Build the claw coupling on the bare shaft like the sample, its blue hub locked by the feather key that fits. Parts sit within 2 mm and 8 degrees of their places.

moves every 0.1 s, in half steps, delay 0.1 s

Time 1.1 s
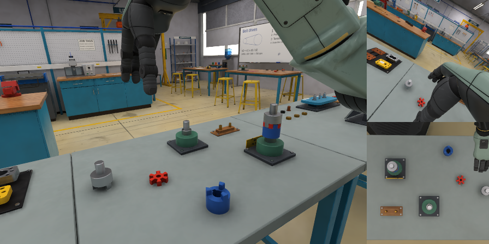C518 R478510343484599497455495589115t519487648i527625649m505626650r484626645e570512321

hold
Rm500498500
Ri497500500m500477498r500488501
Ri495500500m501448482r500451492
Ri493500499m502437455r502430465
Rm502455450r503442438
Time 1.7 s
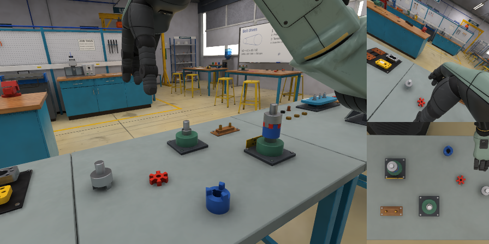C518 R478510343484599497455495589105t519487648i524625649m505597645r484605646e570512321

Rm502481466r503474446
Rm501496487
Rm500499493r500500492
Ri500501500m500500494
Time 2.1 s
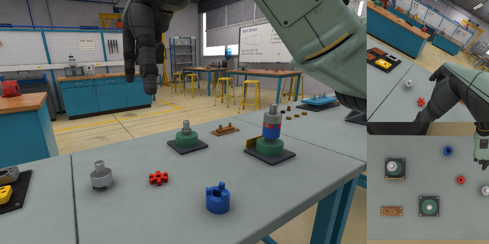C518 R478510343484599497455495589081t520487647i520621650m508553595r486548582e570512321

R509508501499502502500t500503501i500497500
R522522501497504505500t500507501i500493500
R537540503494508510500t500510501i500491500
R551552504491514516500t500511500i500491500
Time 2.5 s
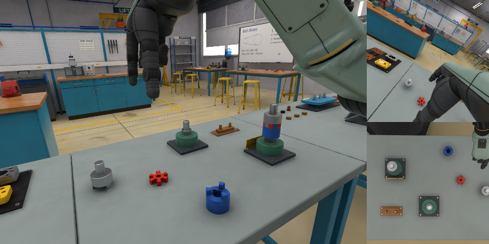C518 R480512343482598496456495590075t520490648i520617650m508553590r486548580e572514321

R560562504490518522500t500510500i500490500
R562564505490520525500t500510500i500495500
R561564503490520525500t500505500i500495500
R559564502490520525500t500504500i500497500
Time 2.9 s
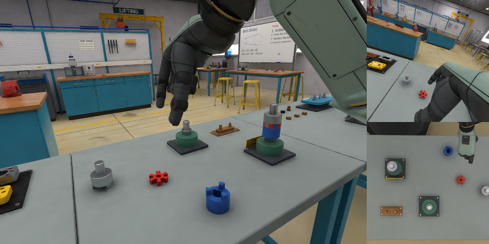C518 R492525344466594493469496595056t520504649i520605650m508553589r486548580e591529322

R556562502492520526500t500504500
R555560501494520527500i500496500r500500499
R555560501494520527500t500513500i501486500m500500497r500500497
R556562502494520527500t500501500i499500500m500499500r500501500
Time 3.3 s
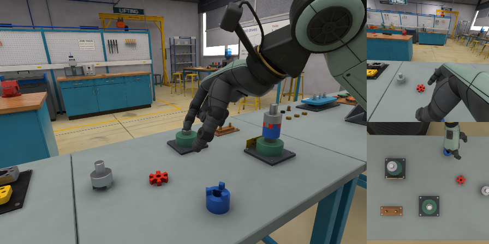C518 R504538344447584494485497599049t520509649i520601650m508553589r486548580e615540322

R557564501496520528500m500500501r500500501
R557564501498520527500
R557564501499520525500
R553562500499518522500
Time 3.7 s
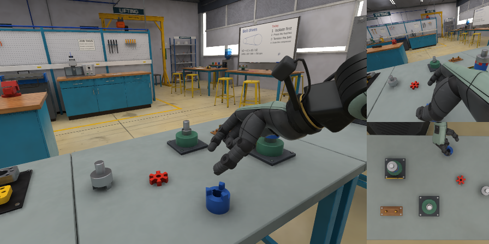C518 R516552345430571501501499600047t520511649i519601650m508552589r487548580e639544323

R546554501501514519500
R538544501501510514500
R530534501499508509500
R521524500499506506500
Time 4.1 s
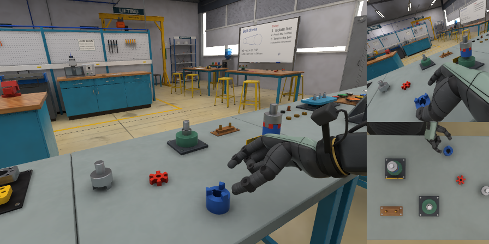C518 R526563345421560510512499599047t520511649i519601650m508553590r487548580e654544325

R512514500500502504500
hold
hold
R497502501t500501500
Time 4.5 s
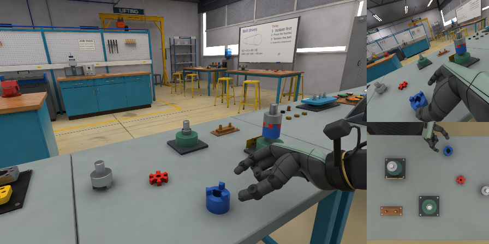C518 R529566345419557512514500599047t520511649i519601650m508553590r487548580e657543326

R489512503i501499500
R479522504t500508500i501493500m500500499r500500499
R471530506t499502500i500499500m500499500r500501500
R466534506t500505500i500496500m500499500r500500499
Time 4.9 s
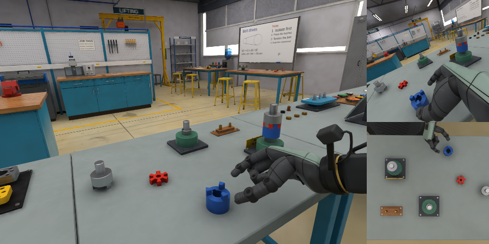C518 R527569346419557512514500599044t520513649i520599650m508553589r487548580e655544326

R467532504t500498500i500501500m500500501r500500501
R472526505t500501500i500499500
R482520503t500504500i500496500
R487512502i500495500
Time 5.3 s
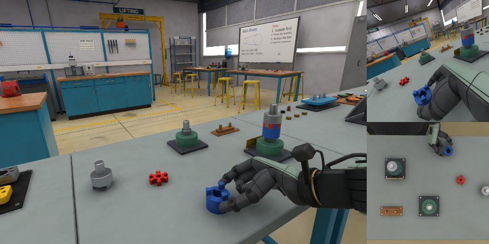C518 R519576347419557512514500599041t520515649i520597650m508552590r487548580e649544324

R493506500t500504500i500495500
R498502499t500504500i500495500
Rt500499500i500495500
Ri500499500
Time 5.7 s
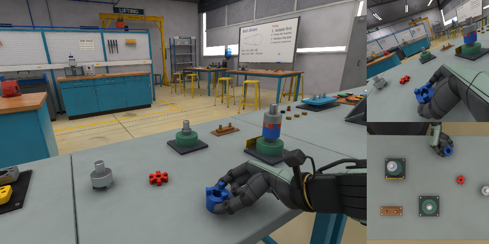C518 R518578347419557512514500599033t520519649i520591650m508552590r487548580e647544324

Rt500512498i501488498m500500498r500500498
Rt501527495i503475494m500499496r500500496
R499498502t503536491i505466490
R499484509m500500496r500500496
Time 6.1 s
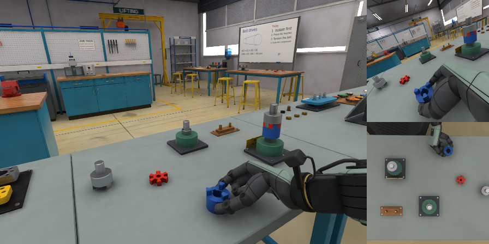C518 R518578347419557512514500599031t519521649i520589650m508552588r487549578e647544324

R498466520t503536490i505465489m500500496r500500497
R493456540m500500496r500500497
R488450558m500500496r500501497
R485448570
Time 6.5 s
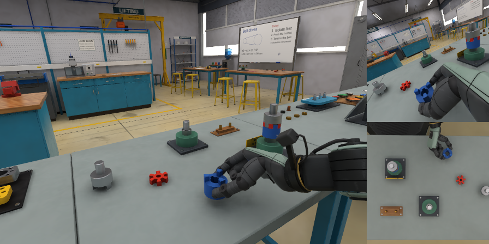C518 R517572352419558511514500599029t519522648i519589650m508552583r487549574e647544324

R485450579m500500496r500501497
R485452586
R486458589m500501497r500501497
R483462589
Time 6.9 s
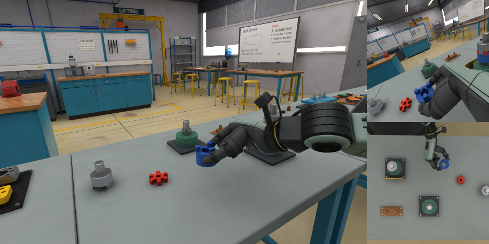C518 R513560372419558511514501599029t519522648i519589650m508552578r487550570e643544324

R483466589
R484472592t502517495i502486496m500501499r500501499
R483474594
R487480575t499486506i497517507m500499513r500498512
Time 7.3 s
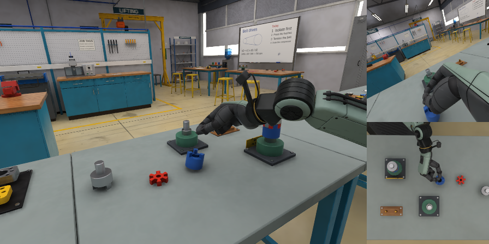C518 R509553393419557511514500599000t521548643i523561644m508553576r486551568e634544327

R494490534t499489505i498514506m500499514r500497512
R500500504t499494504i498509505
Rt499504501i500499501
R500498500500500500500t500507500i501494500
